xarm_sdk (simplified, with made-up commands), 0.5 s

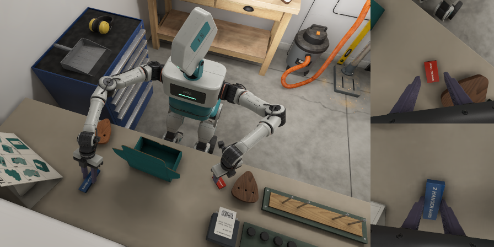R 712 -313 17, 40 -3 -91, 7 100 0, 39. L 503 301 75, 0 0 -100, -73 69 0, 60. Base. Camera 908 228 1151, -50 -15 -85, -33 94 3
right.set_servo_cartesian([711.7, -313.0, 17.4, -179.8, 23.9, 176.1])
right.set_gripper_position(260)
left.set_servo_cartesian([502.5, 301.3, 75.2, 179.8, 0.1, -133.3])
left.set_gripper_position(400)
base.move(0.0, 0.0, 0.0)

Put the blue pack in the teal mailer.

right.set_servo_cartesian([696.7, -309.0, 76.6, -179.6, 23.5, 175.7])
right.set_gripper_position(235)
left.set_servo_cartesian([502.4, 301.4, 74.9, 179.8, 0.1, -133.3])
